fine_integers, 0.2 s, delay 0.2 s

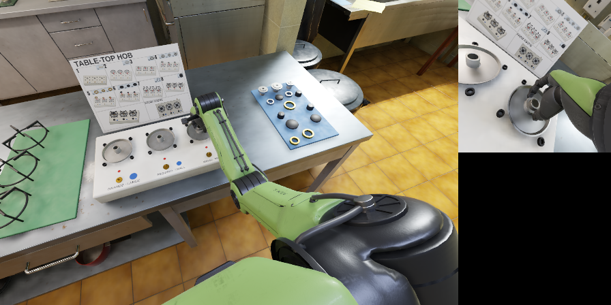R 659 -164 80, -1 0 -100, 100 -2 -1, 10, tips 1 30 125, 30 65 125, 7 45 68, -10 42 61. Base. Head -26 54. Camera 116 -32 672, 52 -25 -81, -44 -90 0
65892,-16374,8012,-22457,-21903,58,1032,60,2977,12496,3026,6546,12528,666,4471,6838,-1034,4238,6138,0,0,0,-4513,9507

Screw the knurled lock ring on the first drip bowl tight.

65883,-16365,8035,-22463,-21897,74,243,1876,4400,11894,1814,5189,11961,666,4471,6938,-1033,4236,6148,-6,0,-1,-4502,9507
